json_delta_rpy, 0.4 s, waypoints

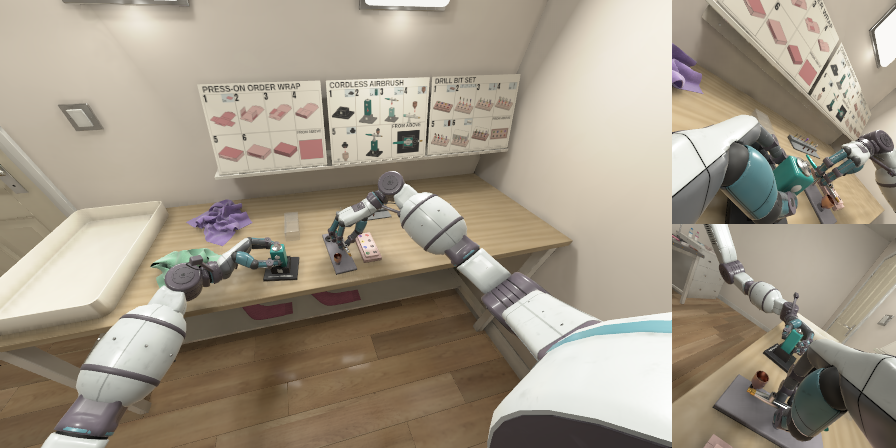R 685 -346 53, 6 26 -96, 22 94 26, 8, tips 21 43 153, 30 69 155, 6 73 154. L 725 -118 69, -44 -86 -26, -89 45 0, 31, tips 22 -32 153, 30 -84 154, 6 -84 155. Camera 207 -42 610, 67 -38 -64, -50 -87 0

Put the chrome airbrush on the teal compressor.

{"right": {"position": {"x": 0.5, "y": 3.2, "z": 19.1}, "rotation": {"roll": 0.0, "pitch": 0.1, "yaw": 1.5}, "grip": 0.00, "thumb": {"thumb_x": 2.1, "thumb_y": 14.2, "thumb_z": -4.0}, "index": {"index_x": -0.6, "index_y": -10.5, "index_z": -3.6}, "middle": {"middle_x": 0.1, "middle_y": -3.7, "middle_z": -1.8}}, "left": {"position": {"x": -0.3, "y": 0.3, "z": 0.0}, "grip": 0.14, "thumb": {"thumb_x": 0.8, "thumb_y": -11.9, "thumb_z": -2.7}, "index": {"index_x": -0.2, "index_y": 8.9, "index_z": -2.0}, "middle": {"middle_x": 0.1, "middle_y": 5.6, "middle_z": -1.5}}}
